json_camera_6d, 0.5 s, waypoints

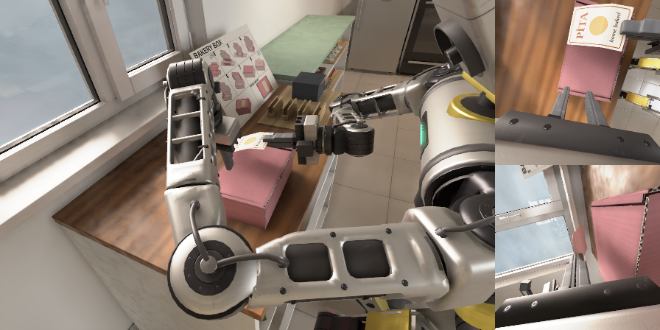R 52 -61 680, -94 -3 34, 19 79 58, 0. L -58 -7 594, 15 60 79, 92 20 -33, 30. Base. Camera 525, -5 -78 -63
{"right": {"position": [0.052, -0.061, 0.680], "rotation": [0.287, -0.611, 0.738, 0.186, 0.791, 0.583], "gripper": 0.000}, "left": {"position": [-0.058, -0.007, 0.594], "rotation": [0.359, -0.774, 0.522, 0.921, 0.204, -0.331], "gripper": 0.030}, "base": [0.000, 0.000, 0.000]}

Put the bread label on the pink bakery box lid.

{"right": {"position": [0.055, -0.048, 0.667], "rotation": [0.288, -0.611, 0.737, 0.186, 0.791, 0.583], "gripper": 0.000}, "left": {"position": [-0.057, -0.007, 0.594], "rotation": [0.360, -0.774, 0.521, 0.921, 0.205, -0.331], "gripper": 0.030}, "base": [0.000, 0.000, 0.000]}
